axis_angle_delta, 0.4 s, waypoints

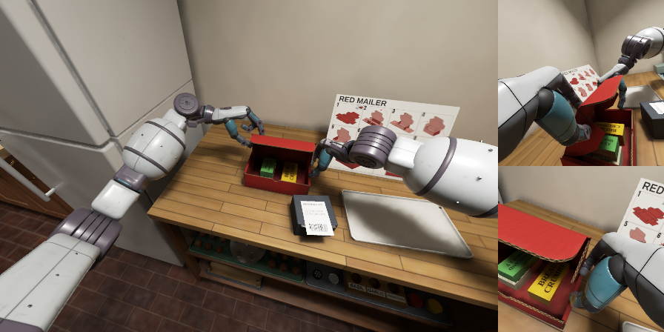R 685 -251 94, 8 31 -95, 98 -22 1, 23, tips 24 27 153, 22 87 154, 9 54 92. L 756 -40 180, -21 -61 -77, -30 78 -54, 19, tips 21 -29 153, 23 -84 154, 9 -54 88. Base. Head -2 44. Camera 190 -1 593, 72 -2 -70, -3 -100 0

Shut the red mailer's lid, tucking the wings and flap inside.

right position: 0.2 0.2 -1.9; rotation: -0.27 -0.93 -0.24 0.7; gripper: 2.5; thumb: -0.2 -0.1 0.1; index: -0.1 0.2 0.0; middle: 0.0 0.0 0.0
left position: -2.4 0.0 -2.9; rotation: -0.21 -0.65 -0.73 12.7; gripper: 2.4; thumb: 0.0 0.3 0.0; index: -0.1 -0.4 0.0; middle: 0.0 0.0 0.2
base: 0.0 0.0 0.0
